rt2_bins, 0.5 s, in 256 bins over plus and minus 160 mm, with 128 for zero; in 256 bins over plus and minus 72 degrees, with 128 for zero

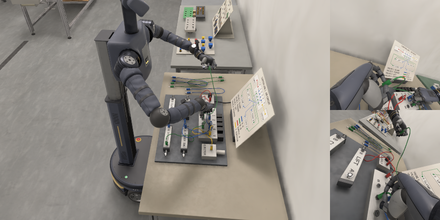R 473 -93 75, 8 6 -100, 26 96 7, 0, tips 18 37 104, 18 57 108, 7 45 63, -10 42 56, -22 42 51. L 482 221 204, 8 -94 -34, -100 -9 1, 2, tips 19 -34 106, 19 -57 108, 6 -45 63, -10 -43 56, -22 -42 51. Base. Camera 508 -1379 1250, -16 73 -66, 98 17 -4

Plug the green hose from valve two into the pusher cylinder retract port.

0 128 126 116 128 128 128 253 128 128 128 128 128 128 128 128 128 128 128 128 128 128 128 128 128 128 128 128 128 255 128 128 128 128 128 128 128 128 128 128 128 128 128 128 128 128 128 128
